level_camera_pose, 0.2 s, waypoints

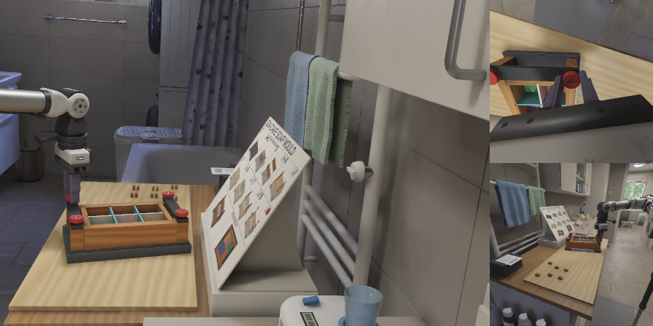R -386 435 1261, 0 100 0, -59 0 81, 29. Camera 552, 2 25 97, 100 -7 0
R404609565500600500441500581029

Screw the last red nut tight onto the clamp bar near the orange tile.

R404609565500600500490500600000
